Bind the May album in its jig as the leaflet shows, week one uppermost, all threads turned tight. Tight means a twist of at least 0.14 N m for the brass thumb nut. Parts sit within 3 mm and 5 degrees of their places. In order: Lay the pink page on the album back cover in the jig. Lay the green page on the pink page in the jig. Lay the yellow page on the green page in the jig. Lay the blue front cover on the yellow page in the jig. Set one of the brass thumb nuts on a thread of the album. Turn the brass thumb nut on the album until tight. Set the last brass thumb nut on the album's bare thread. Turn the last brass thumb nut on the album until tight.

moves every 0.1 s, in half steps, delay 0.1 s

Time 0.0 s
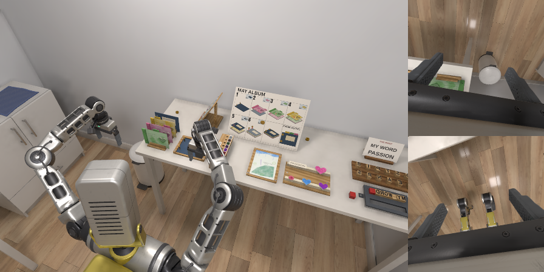C545 R494720423500600500591500459110e514677355 L380715456500600500409500541110e340679399

hold
B500500503
B500500512
B500500524
L497500500 B500500536
R497500500 B500500547
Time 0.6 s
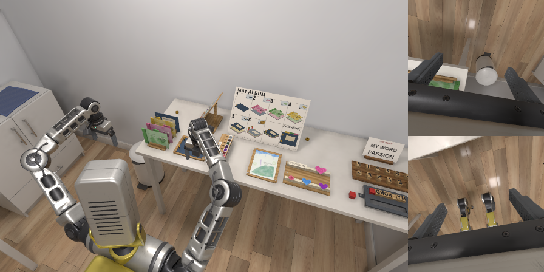C545 R489720426500600500593500464110e513677358 L374715454500600500407500536110e338679396

B500500557
L498500499 B500500564
R499500502 L498500499 B500500570
L498500499 B500500575
B500500577
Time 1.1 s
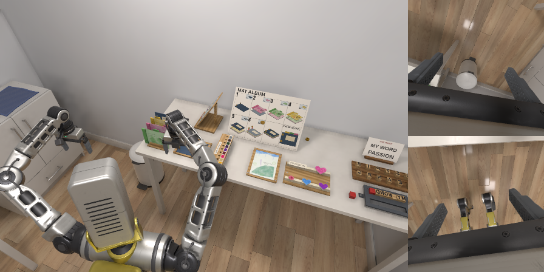C545 R463720439500600500599500486110e503677377 L345715439500600500401500514110e323679376

B500500577
B500500576
B500500573
B500500567
B500500559
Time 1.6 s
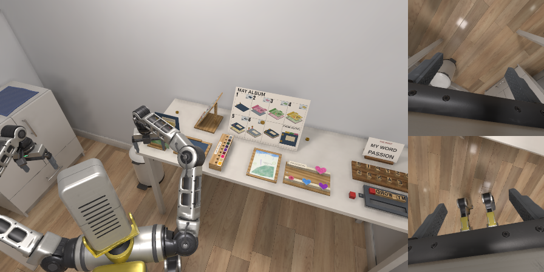C545 R428720445500600500599500514110e484677397 L315715412500600500401500486110e312679345

B500500550
L502500501 B500500541
B500500530
R503500500 B500500517
R504500501 L503500503 B501500506
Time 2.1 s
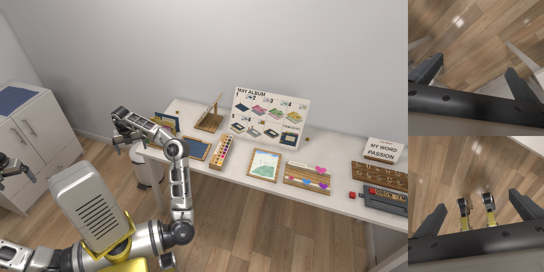C545 R409720444500600500595500530110e470677406 L302715393500600500405500470110e310679325

B508500500
L500500503 B520500499
B533500500
B544500500
B553500500
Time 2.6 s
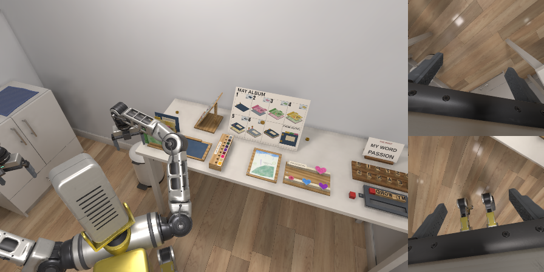C545 R406720454500600500595500530110e467677414 L299715403500600500405500470110e308679331

B560500500
B563500500
B564500500
B562500500
B559500500
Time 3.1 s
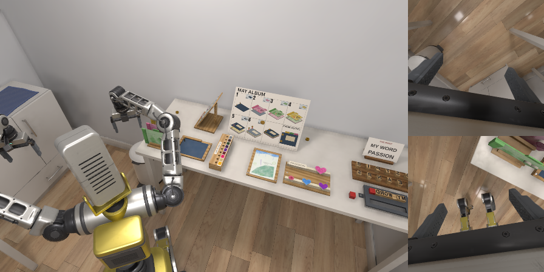C545 R396720485500600500595500530110e458677444 L289715434500600500405500470110e298679362

B552500500
B543500500
B532500500
B520500500
B508500499
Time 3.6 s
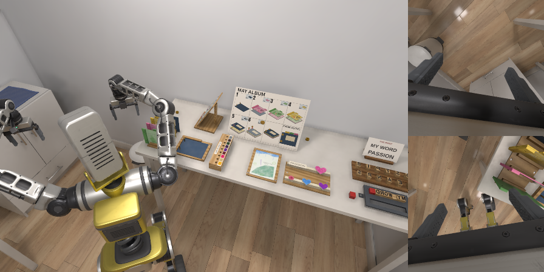C545 R389720508500600500595500530110e450677469 L282715457500600500405500470110e290679387

B501500495
B499500488
B499500479
R502500501 B500500471
L502500501 B501500462
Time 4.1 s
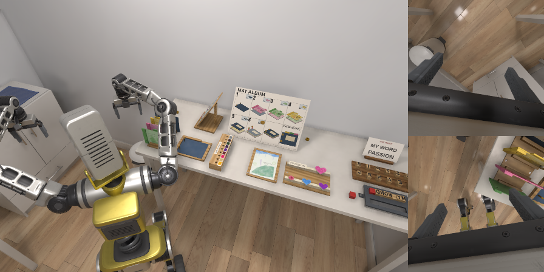C545 R394720509500600500597500526110e452677470 L285715463500600500403500474110e290679392

B501500454
B500500447
R501500498 B500500441
B500500435
R502500501 L502500501 B500500430
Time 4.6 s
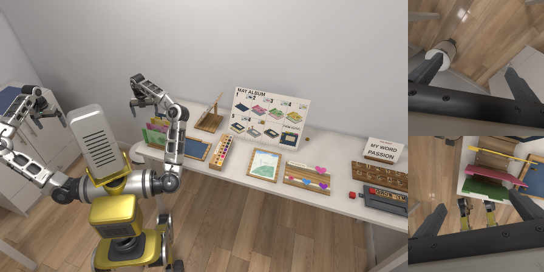C545 R418720509500600500600500507110e466677460 L302715485500600500400500493110e293679413

B500500426
B500500423
B500500420
R501500498 B500500418
B500500417
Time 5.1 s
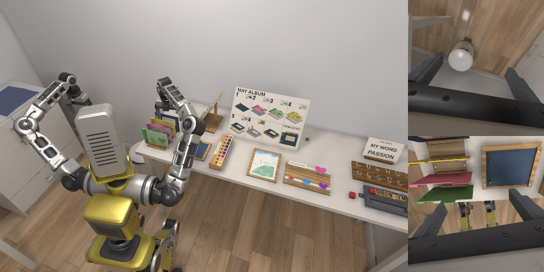C545 R452720500500600500598500478110e484677439 L335715510500600500402500522110e305679443

B500500418
B500500419
L500500500 B500500421
B500500424
B500500429
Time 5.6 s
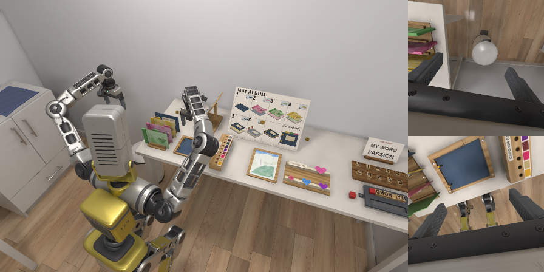C545 R484720479500600500586500450110e497677412 L375715525500600500414500550110e326679470

R499500502 B500500434
B500500439
B500500445
B500500452
L497500500 B500500460
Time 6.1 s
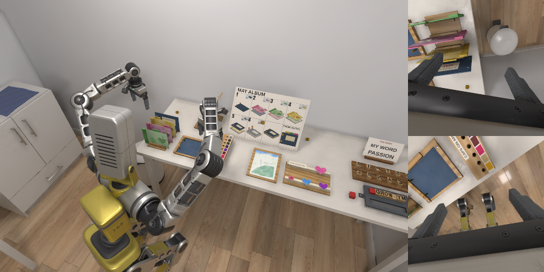C545 R503720458500600500572500431110e500677389 L408715528500600500428500569110e349679487

B500500468
R499500502 B500500477
B500500485
R497500503 L497500500
R499500502
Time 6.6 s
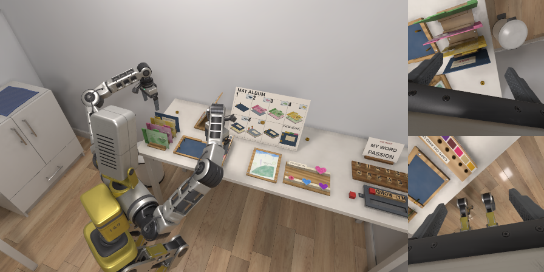C545 R510720449500600500565500424110e499677379 L421715527500600500434500576110e360679492

hold
hold
hold
R490504502506502502460
R479506506513504509460
R464510508527508518460
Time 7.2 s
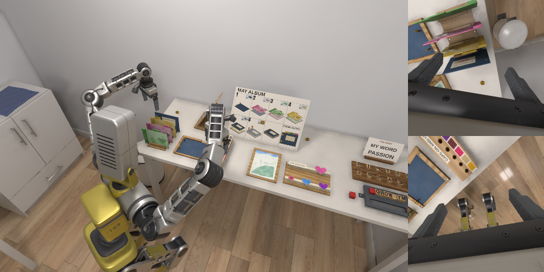C545 R509720449499600501565502424109e500677378 L420715527500600500434500575110e360679492

R450514512537512524460
R440514515546514529460
R435514518549514532487e535526419
R435514518552514534500e532532422
R436512516552514534500e531538427
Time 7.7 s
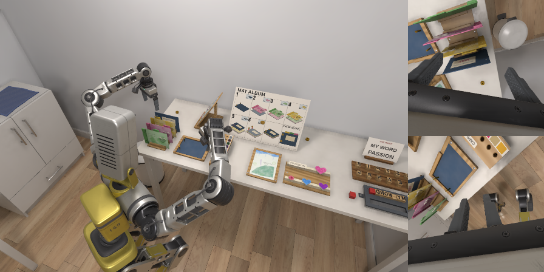C545 R495724453479591536552542426026e508681361 L420715527500600500434500575110e360679492

R440510515548514533500
R447508513542512528500
R461506509530510520500
R475504505520506514500
R487502502510502506500
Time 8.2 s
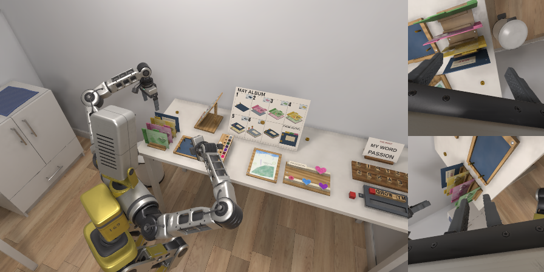C545 R480726456465562571528579445026e514690347 L420715527500600500434500575110e360679492

hold
hold
hold
L501498498500502500500
L503494497501504498500
L508490494502510494500
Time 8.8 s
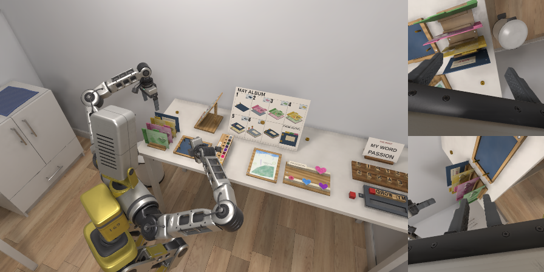C545 R479726456464557574525582449026e515691345 L420715527500600500435500576110e360679492

L511484491505514491500e492492491
L513478485506520490500e490488484
L517470480508526488500e489486482
L520466477510530485500e484486481
L522460474513534482500e481484476
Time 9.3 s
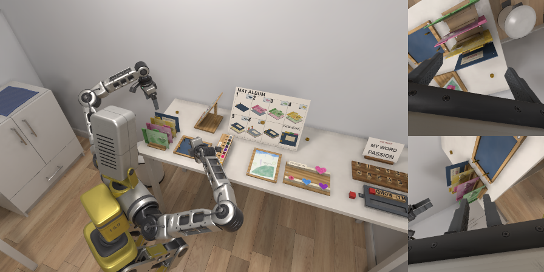C545 R479727456464557574525582449026e515691345 L424710524508600504447501585110e358677489

L525454468517538480500e478482473
L528448464523544480500e475482471
L534444463528548477500e473482467
L542446470536548473500e473486467
L551456486542540473500e477492475
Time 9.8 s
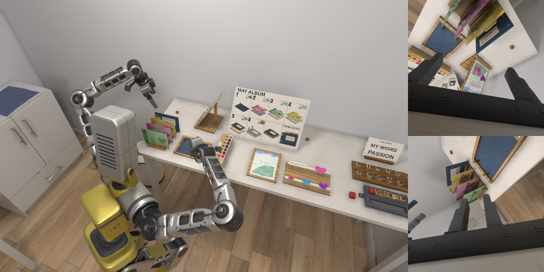C545 R479726456464557574525582449026e515691346 L431697515530594515482490598110e352672482

L557470507541528474500e488498490
L563482528538516474500e499502502
L568490540535510472500e505506512
L574498545533506470500e512510520
L580506548530506471500e518514528
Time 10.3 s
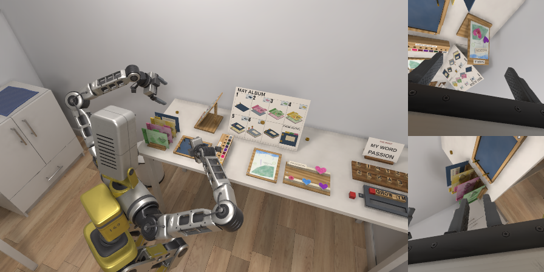C545 R479726456464557574525582449026e515691346 L447689518557574537499456590110e350671479

L584512540527510468500e523520535
L586518529524514465500e523524538
R499500502 L585522512520520464500e523528538
L584526491516528466500e524532539
L581532467513536466500e523534538
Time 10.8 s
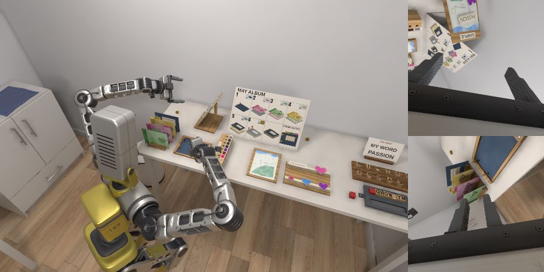C545 R479726456464557574525582449026e515691346 L469692527579543544492436576110e356676488

L572534443512544468500e521536537
L559532419512554471500e518536534
L542528399514560475500e516538530
L522522385520566477500e512534526
L503516379528568479500e512528520
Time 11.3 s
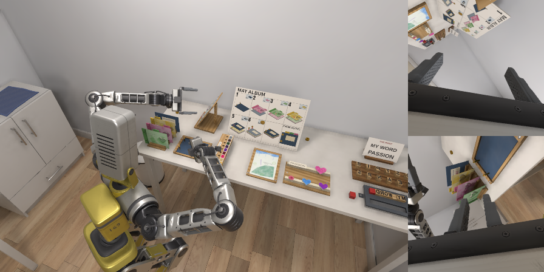C545 R479726456464557574525582449026e515691346 L487700510599515508506427568110e361685497

L487510380538568480500e508522515
L471504386547566479500e507518511
L459506397555562482500e505512507
L451508413564560481500e502506504
L446516430568556479500e503502503
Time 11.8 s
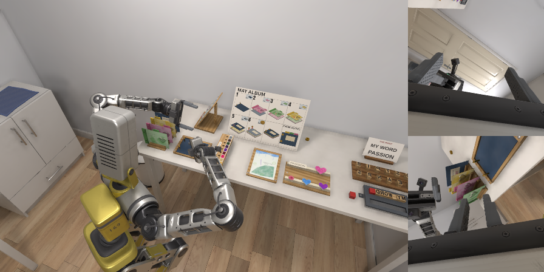C545 R479727456464557574525582449026e515691346 L483703478587507452521406525110e363691501

L446524449569552480500e502502501
L448530466570548483500e500500500
L448536484570546486500e501498498
L449542501567542489500e500498500
L454544516565538492500e500498500
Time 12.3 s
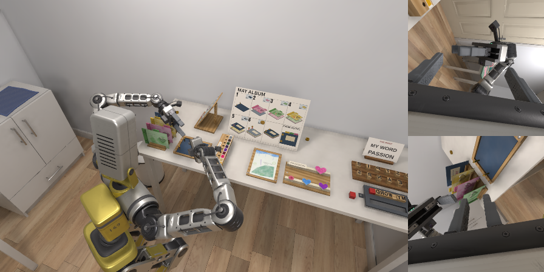C545 R479726456464557574525582449026e515691346 L468710466560536429502410456110e363691501

L457542529564534497500e501498498
L461538540560530501500e501500498
L462534547556526503500e501498498
L466528552551524505500e500498500
L470520556547520506500e500498500
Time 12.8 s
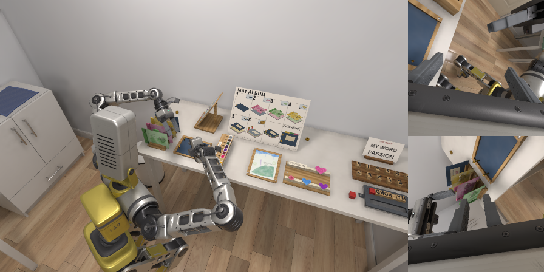C545 R479726456464557574525582449026e515691346 L457720474541573445480448417110e363691501

L473516556543514508500e501498498
L474512554539512507500e500500500
L477506551536510507500e500498500
L478502547530508508500e500498500
L480500541526506506500e501498498
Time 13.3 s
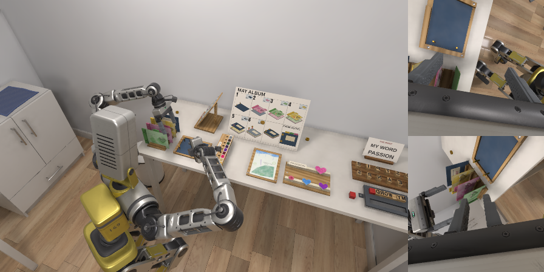C545 R479726456464557574525582449026e515691346 L449724489530591473469482407110e363691501

L484498537523504507500e501500498
L488496529519502506500e503498500
L490496521512502505500e500498500
L493498515507502504500
L495500509506500502500
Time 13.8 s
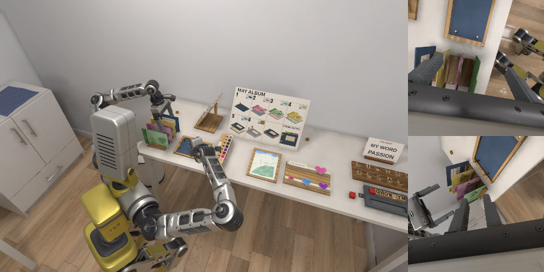C545 R479726456464557574525582449026e515691346 L445723498524597490466498406110e363690501

hold
hold
hold
R506496505509504502497 L491500508497500492460
R514490512519510506500 L477502517493500484460
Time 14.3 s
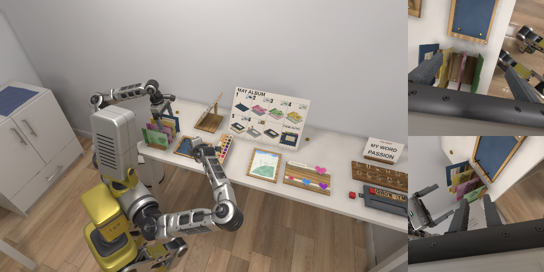C545 R479726456464557574525582449026e515691346 L444723499522597492466500406110e363690501

R526482522536520510500 L458504530488500468460
R535474530551528515500 L443504538484502454460
R535470530555530516500e475454502 L437506543480502449470
R536468526555530516500e479458521 L438508542480500449500
R538474520543526511500e498492524 L441514539480500449500
